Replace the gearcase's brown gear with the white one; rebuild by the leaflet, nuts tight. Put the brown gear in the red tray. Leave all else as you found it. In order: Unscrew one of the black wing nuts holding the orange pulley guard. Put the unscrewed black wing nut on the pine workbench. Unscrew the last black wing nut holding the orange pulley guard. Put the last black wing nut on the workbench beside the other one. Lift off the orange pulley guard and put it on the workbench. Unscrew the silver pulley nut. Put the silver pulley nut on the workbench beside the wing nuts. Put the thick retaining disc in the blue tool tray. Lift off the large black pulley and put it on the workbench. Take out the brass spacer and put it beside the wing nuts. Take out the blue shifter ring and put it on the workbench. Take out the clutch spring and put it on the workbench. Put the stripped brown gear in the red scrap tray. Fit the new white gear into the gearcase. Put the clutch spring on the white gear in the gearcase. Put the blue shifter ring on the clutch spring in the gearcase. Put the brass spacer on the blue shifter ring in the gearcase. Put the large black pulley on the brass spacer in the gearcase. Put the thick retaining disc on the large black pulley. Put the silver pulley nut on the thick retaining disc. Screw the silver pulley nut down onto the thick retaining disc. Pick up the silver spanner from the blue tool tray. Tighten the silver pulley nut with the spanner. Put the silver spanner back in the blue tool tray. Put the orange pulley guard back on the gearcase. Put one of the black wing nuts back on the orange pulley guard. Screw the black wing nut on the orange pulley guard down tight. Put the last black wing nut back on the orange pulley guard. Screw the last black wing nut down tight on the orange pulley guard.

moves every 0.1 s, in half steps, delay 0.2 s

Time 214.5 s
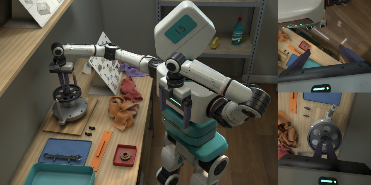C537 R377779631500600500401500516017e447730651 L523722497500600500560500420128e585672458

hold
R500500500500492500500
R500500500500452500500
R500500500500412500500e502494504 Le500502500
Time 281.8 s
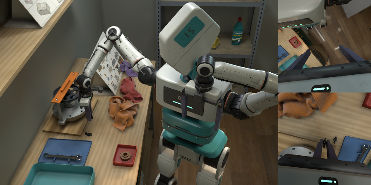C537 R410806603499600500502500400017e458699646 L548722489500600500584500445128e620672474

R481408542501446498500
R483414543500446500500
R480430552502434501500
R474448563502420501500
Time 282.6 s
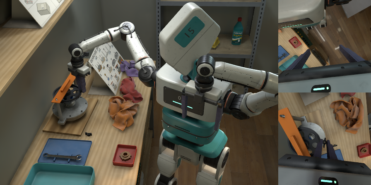C537 R400776628500600499590500456017e471701654 L548722489500600500584500445128e620672474

R467468578502398501500
R467472578502398501500
R467476578502400501500
R468476576501402503500
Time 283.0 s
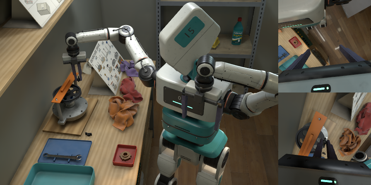C537 R393768645500600499595500532017e467706654 L548722489500600500584500445128e620672474

R475480561501418503500
R481486544502442501500
R490492524504468501500
R496498507502488501500
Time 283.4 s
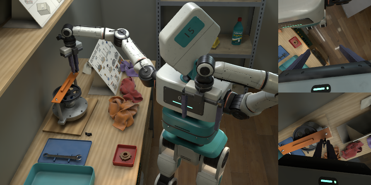C537 R388764659501600498560501580017e461709652 L548721489500600500584500445128e620672474

hold
hold
hold
R489508509502500501500
R478516516
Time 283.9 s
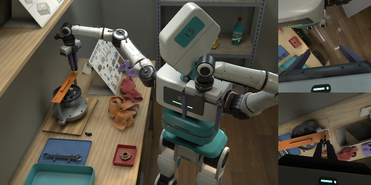C537 R387764660501600499556500583017e460709652 L548721489500600500584500445128e620672474

R478520514
R487518508
R495516502
R500516500
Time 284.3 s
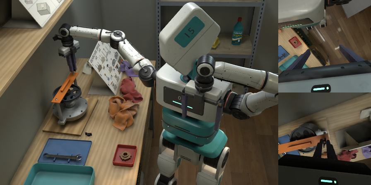C537 R384767662501600500556500583017e456711650 L548722489500600500584500445128e620672474

R500516500
R500514500
R500510500
hold
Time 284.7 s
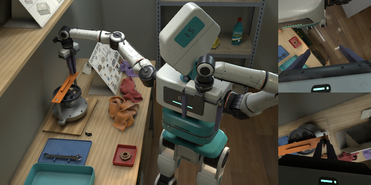C537 R383771662500600500556500583017e457713651 L548722489500600500584500445128e620672474

hold
R500502500499546502500
R500502500499592502500e504490501
R500502500500608500500
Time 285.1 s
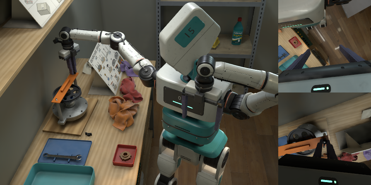C537 R384771662500600500567500575017e457712651 L548722489500600500584500445128e620672474

R498502499500602500530
R498502499498564499500
R498502499500522500500
hold
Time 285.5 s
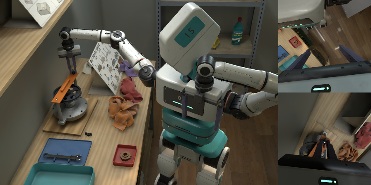C537 R384771662500600500599500516017e457711650 L548722489500600500584500445128e620672474

R498502499500500500500
hold
R502498501
R504492501
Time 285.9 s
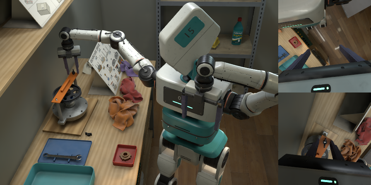C537 R383771662500600500599500514047e457711650 L548722489500600500584500445128e620672475

R506486502
R506484502
R507484504
R516490529
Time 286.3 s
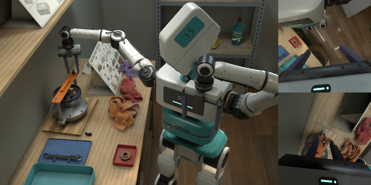C537 R384769662500600500599500514047e458710650 L548721489500600500584500445128e620672475

R526496549
R542500533
R552500501e559486526
R548500466e554482521
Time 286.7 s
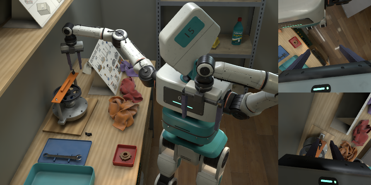C537 R389768669499600500599501514047e463710653 L548721489500600500584500445128e620672475

R527500439
R490500437
R460500455
R448502493
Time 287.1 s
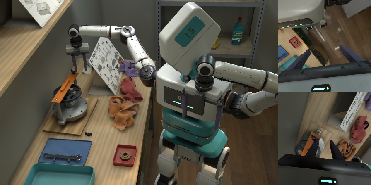C537 R395768660499600501599500514047e470707656 L548721489500600500584500445128e620672474

R447502524
R471502554
R501502566
R534500550
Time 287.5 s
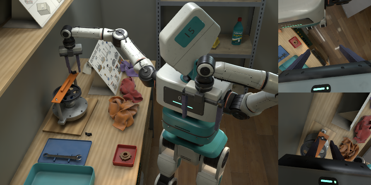C537 R386768663500600500599500514047e459709651 L548722489500600500584500445128e620672474

R553500518
R551500480
R537498447
R503500436
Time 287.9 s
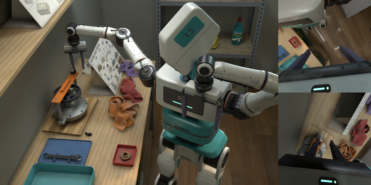C537 R394768667499600500599501514047e468709656 L548721489500600500584500445128e619672474

R471500444e471494486
R450502479e449500476
R444502515
R463502547
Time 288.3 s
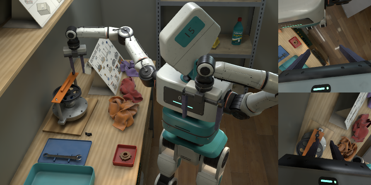C537 R391768658500600501599500514047e465707654 L548722489500600500584500445128e620672474

R491500564
R525500557
R547500529
R554500491
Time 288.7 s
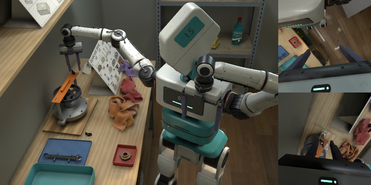C537 R388768668500600499599500514047e461710652 L548722489500600500584500445128e620672474

R546500459
R514498439
R481500437
R457502464
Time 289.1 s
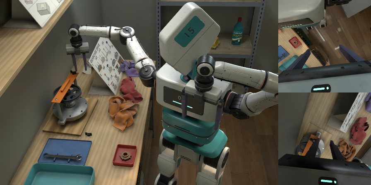C537 R396768662499600501599501514047e471708656 L548721490500600500584500445128e619672474

R447502501
R456502536
R479502562
R512500563
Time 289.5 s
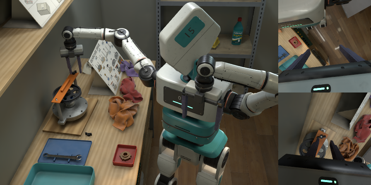C537 R386768660501600500599499514047e460710652 L548722489500600500584500445128e620672474

R541500541e540490520
R554498504
R551498469
R524500443
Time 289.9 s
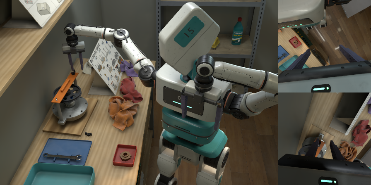C537 R392769669500600500599500514047e466709655 L548721489500600500584500445128e620672474

R497500435
R490500454
hold
hold
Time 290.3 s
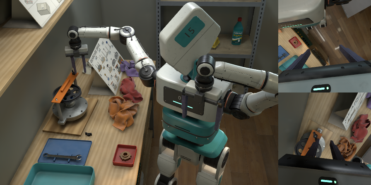C537 R395768658500600501599500514047e470707656 L548722489500600500584500445128e620672474

hold
R498500499
hold
R498494499
R498480499
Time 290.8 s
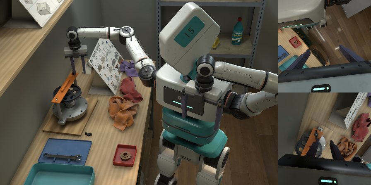C537 R395768657500600500599500514047e469707656 L548722489500600500584500445128e620672474

R485476506
R464484517
R450496523
R452502522
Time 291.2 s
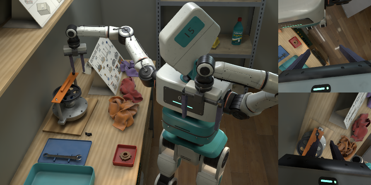C537 R392765658500600500599500514047e465707653 L548722489500600500584500445128e620672474

R468508514
R487520506
R497530503
R499534502
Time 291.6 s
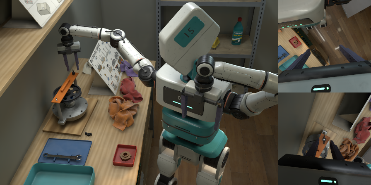C537 R384766662500600500599500514047e457709649 L548722489500600500584500445128e620672474

R500526500500500500460
R501512498500500500460
R501502498500500500460
hold
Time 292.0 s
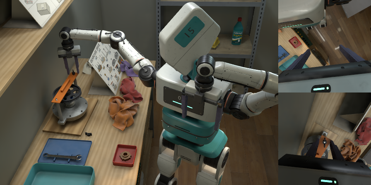C537 R384772662500600500599500514047e457711650 L548721489500600500584500445128e620672474

R500500500500500500460
hold
hold
hold
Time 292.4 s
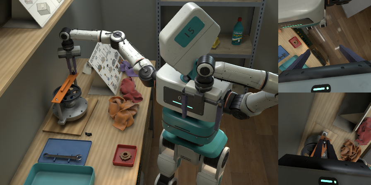C537 R384772662500600500599500514016e457711650 L548722489500600500584500445128e620672474

R500500500500524500500
R499500502500570500500
R499500502500600500500e504486495
R500500500500610500500
R500500500500610500500
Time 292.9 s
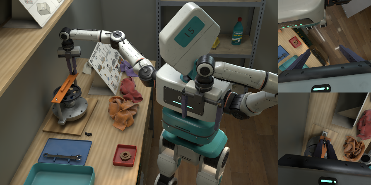C537 R384772662500600500598500480016e457710650 L548722489500600500584500445128e620672474

R500500500500610500500
R500500500500610500500
R500500500500610500500
R500500500500610500500e500484494
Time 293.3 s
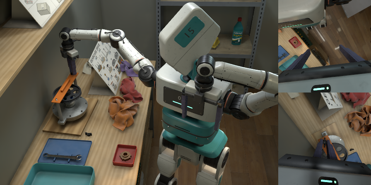C537 R383772662500600500550500414016e457708649 L548721489500600500584500445128e620672475

R500500500500612500500
R500500500500612500500
R500500500500610500500
R500500500500610500500
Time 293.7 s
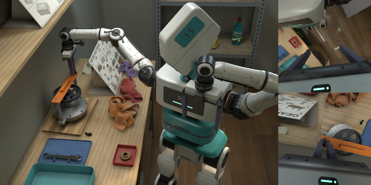C537 R383772662500600500468500405016e457705648 L548722489500600500584500445128e620672475

R500500500500610500500e499482491
R500500500500610500500
R500500500500612500500
R500500500500612500500
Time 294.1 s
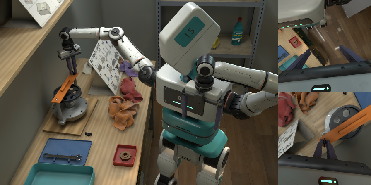C537 R384772662500600500409500459016e457702647 L548721489500600500584500445128e620672475

R500500500500614500500e496482488
R500502500500616500500
R500502500500616500500
R500502500500602500500
